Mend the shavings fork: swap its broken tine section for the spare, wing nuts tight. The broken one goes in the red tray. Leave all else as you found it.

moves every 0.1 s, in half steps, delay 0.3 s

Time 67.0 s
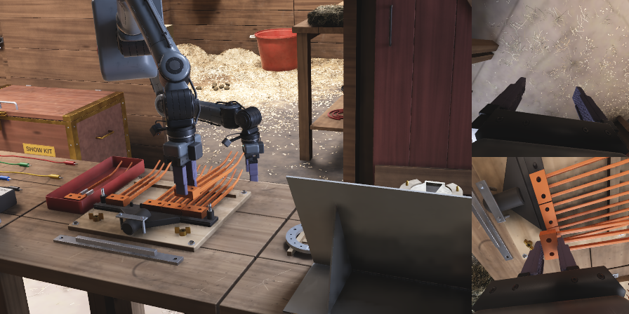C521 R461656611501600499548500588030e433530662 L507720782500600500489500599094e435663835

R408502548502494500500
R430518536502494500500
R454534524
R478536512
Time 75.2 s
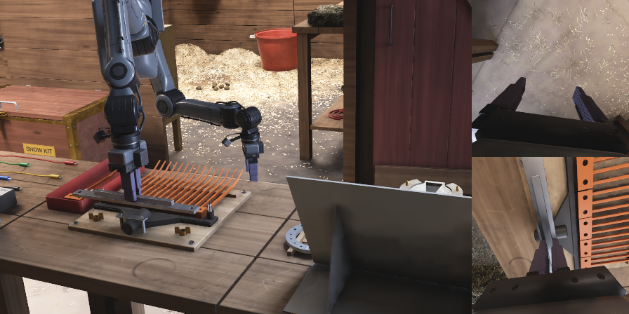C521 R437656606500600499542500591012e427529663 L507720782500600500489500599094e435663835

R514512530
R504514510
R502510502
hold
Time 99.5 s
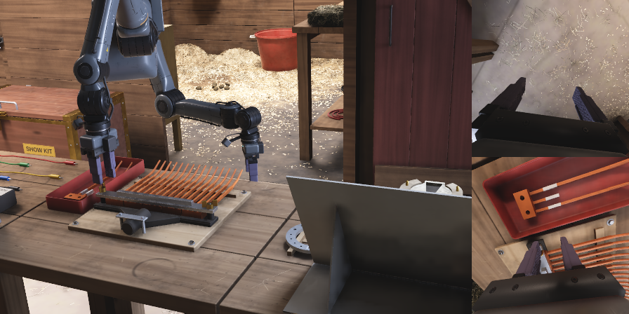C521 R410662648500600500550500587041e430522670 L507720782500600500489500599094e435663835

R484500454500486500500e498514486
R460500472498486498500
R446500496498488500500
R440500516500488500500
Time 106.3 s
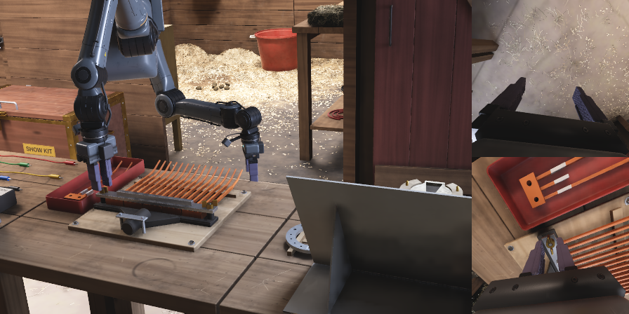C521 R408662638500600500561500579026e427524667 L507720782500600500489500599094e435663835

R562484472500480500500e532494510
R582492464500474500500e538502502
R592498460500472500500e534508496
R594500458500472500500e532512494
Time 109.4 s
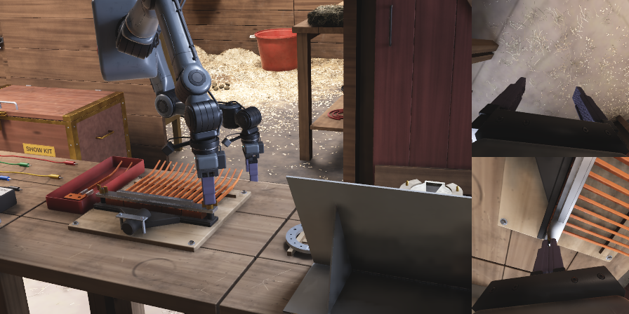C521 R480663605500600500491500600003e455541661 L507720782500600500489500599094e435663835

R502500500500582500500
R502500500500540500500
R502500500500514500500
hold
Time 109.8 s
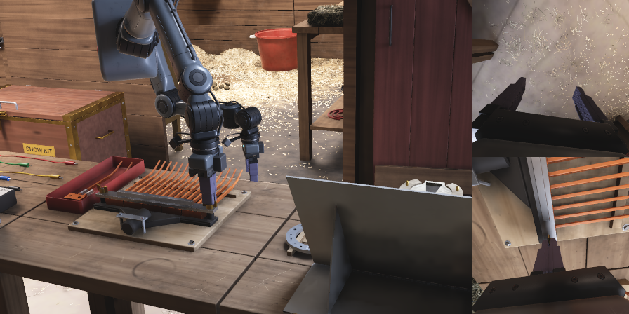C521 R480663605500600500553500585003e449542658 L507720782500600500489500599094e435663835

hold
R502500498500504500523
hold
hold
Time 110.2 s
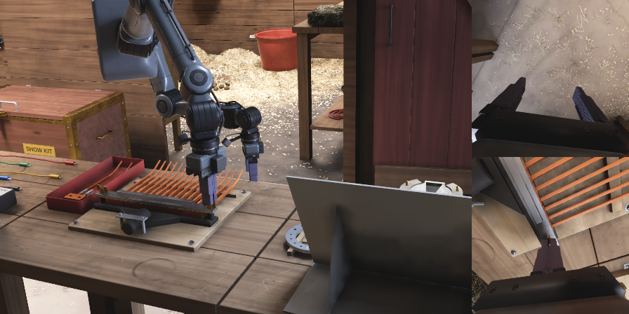C521 R480663605500600500561500579003e448542658 L507720782500600500489500599094e435663835

hold
R500500500
R498500502
R498492502
R500476500
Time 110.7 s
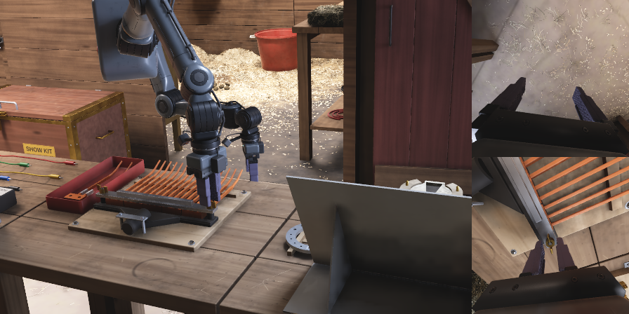C521 R480663604500600500562500578026e448542657 L507720782500600500489500599094e435663835

R498458504500496500534e500468520
R494440514500488500500e498452530
R490434526500480500500e492442538
R486442538500474500500
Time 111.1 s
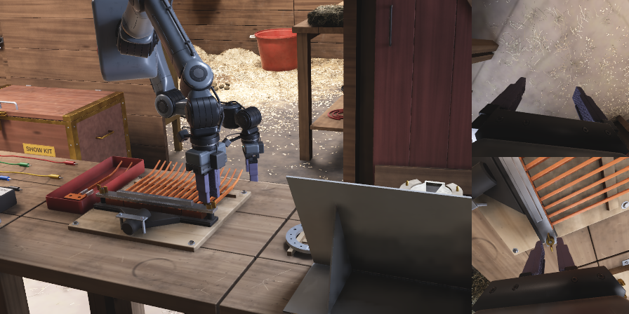C521 R479658605500600500561500579026e448538660 L507720782500600500489500599094e435663835

R486456538502474500500
R490470526502480500500
R494484514500490500500
R498494506500496500500
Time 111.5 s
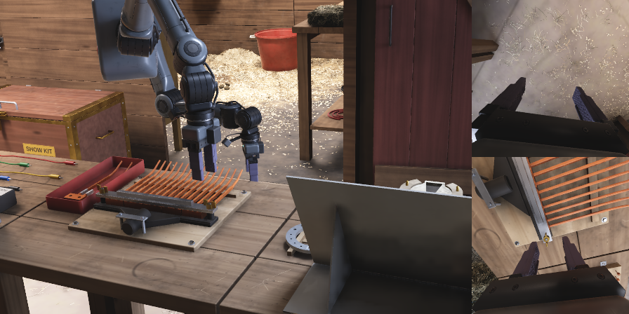C521 R477645612500600500546500589061e446526668 L507720782500600500489500599094e435663835

hold
hold
hold
hold
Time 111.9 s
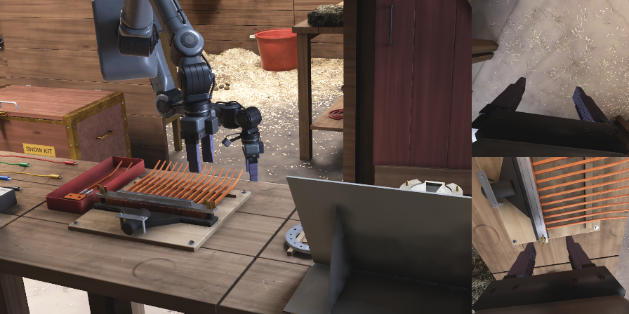C521 R476643614500600500542500591060e445524670 L507720782500600500489500599094e435663835

hold
hold
hold
hold
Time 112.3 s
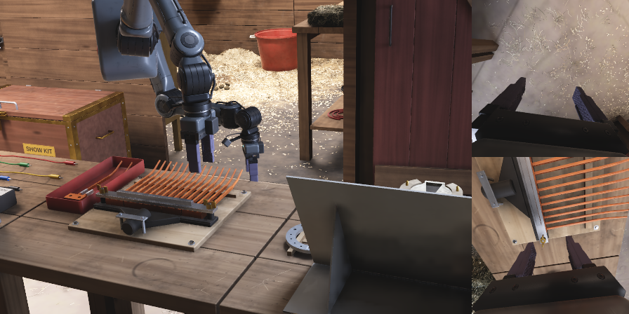C521 R476643614500600500542500591060e445524670 L507720782500600500489500599094e435663835

hold
hold
hold
hold
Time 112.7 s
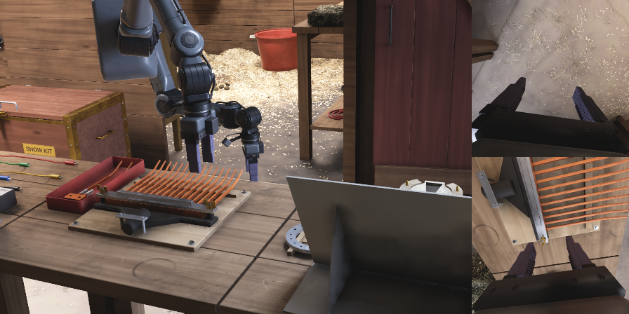C521 R476643614500600500542500591060e445524670 L507720782500600500489500599094e435663835

done
